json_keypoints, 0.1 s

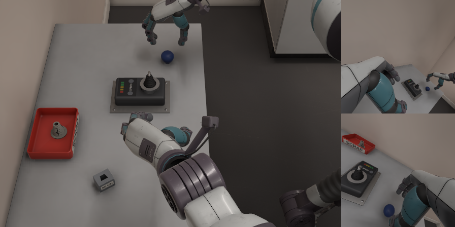R 461 -532 97, 0 0 -100, 95 -32 0, 67, tips 22 14 153, 30 101 155, 6 102 154. L 552 -36 305, -38 -66 -64, -87 50 0, 60, tips 22 -18 153, 30 -98 154, 6 -98 154. Camera 639 527 1050, -11 -62 -78, -98 18 0
{"right": {"points": [461.6, -532.6, 217.2, 420.0, -518.3, 97.4, 502.3, -546.1, 97.0], "thumb": [21.5, 14.1, 153.2], "index": [29.8, 101.0, 154.7], "middle": [5.7, 101.6, 154.2]}, "left": {"points": [598.4, 43.8, 381.9, 517.7, -16.1, 305.2, 587.1, -55.8, 304.8], "thumb": [21.6, -17.7, 152.9], "index": [30.0, -98.2, 154.3], "middle": [6.2, -98.1, 154.3]}}

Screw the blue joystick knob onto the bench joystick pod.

{"right": {"points": [460.1, -534.3, 201.3, 418.9, -520.9, 81.2, 502.0, -546.7, 81.4], "thumb": [21.7, 13.9, 153.2], "index": [30.5, 100.9, 154.8], "middle": [5.8, 101.0, 154.1]}, "left": {"points": [599.1, 43.6, 381.8, 518.1, -16.1, 305.1, 587.9, -56.0, 304.7], "thumb": [21.6, -17.0, 153.0]}}
